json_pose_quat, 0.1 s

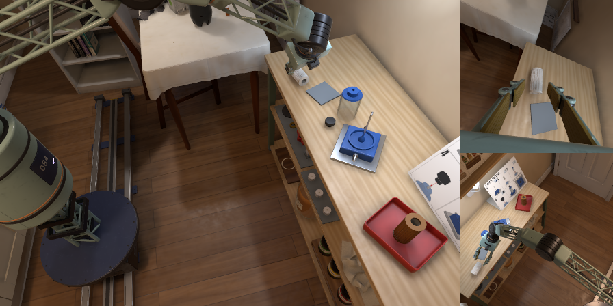R 1120 175 123, 16 59 -79, 96 8 26, 66. Camera 728 -718 887, 4 59 -81, 97 -21 -11
{"arm": {"position": [1.120, 0.175, 0.123], "rotation": [0.135, -0.613, -0.722, -0.293], "gripper": 0.066}}

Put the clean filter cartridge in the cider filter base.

{"arm": {"position": [1.126, 0.184, 0.107], "rotation": [0.142, -0.598, -0.732, -0.295]}}
